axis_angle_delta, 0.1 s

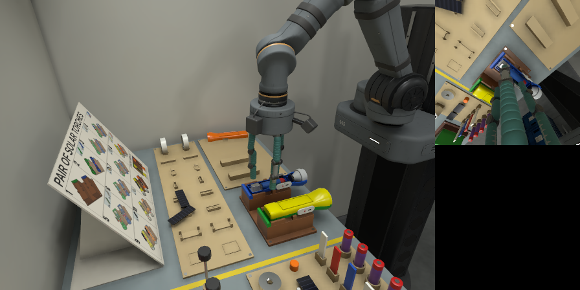R 481 99 898, 3 0 -100, -10 -100 -1, 57. Base. Camera 768 640 1324, -25 -84 -48, -95 31 -6

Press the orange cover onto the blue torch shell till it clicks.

position: -1.0 -4.3 -0.5; rotation: 0.01 0.03 -1.00 16.5
